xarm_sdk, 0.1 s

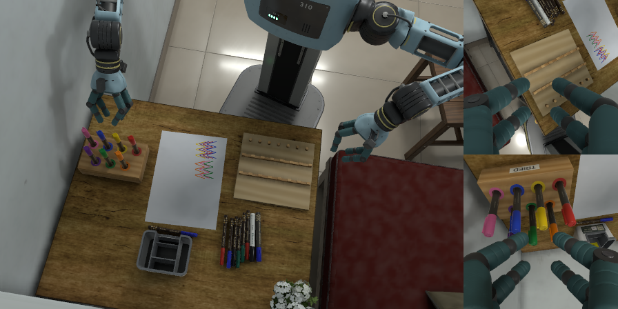R 610 -309 209, 55 19 -81, -20 98 9, 25, tips 19 -20 131, 19 21 131, -19 20 131, -19 -20 131. L 421 284 222, 38 -37 -85, -20 -93 31, 23, tips 19 20 131, 19 -19 131, -19 -20 131, -19 19 131. Base. Camera 957 171 1235, -36 -13 -93, -44 90 4
right.set_servo_cartesian([610.0, -308.9, 209.0, 173.8, 35.2, -171.8])
right.set_gripper_position(188)
right.move_thumb(18.9, -20.3, 130.7)
right.move_index(18.6, 20.6, 131.2)
right.move_middle(-18.6, 19.6, 130.6)
right.move_ring(-18.6, -20.3, 131.2)
left.set_servo_cartesian([421.3, 284.1, 222.0, 159.9, -25.3, -3.2])
left.set_gripper_position(174)
left.move_thumb(18.7, 19.6, 131.3)
left.move_index(18.6, -19.4, 130.7)
left.move_middle(-18.6, -19.6, 130.7)
left.move_ring(-18.6, 19.1, 130.6)
base.move(0.0, 0.0, 0.0)

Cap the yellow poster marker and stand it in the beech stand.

right.set_servo_cartesian([577.3, -320.5, 224.9, 173.6, 34.9, -171.8])
right.set_gripper_position(185)
right.move_thumb(18.9, -20.4, 130.6)
right.move_index(18.6, 20.2, 131.1)
right.move_middle(-18.6, 19.3, 130.7)
right.move_ring(-18.6, -20.5, 131.4)
left.set_servo_cartesian([421.0, 283.7, 222.3, 159.9, -25.3, -3.2])
left.set_gripper_position(175)
left.move_thumb(18.7, 19.2, 130.9)
left.move_index(18.6, -19.2, 130.7)
left.move_middle(-18.6, -19.3, 130.6)
left.move_ring(-18.6, 19.2, 130.5)
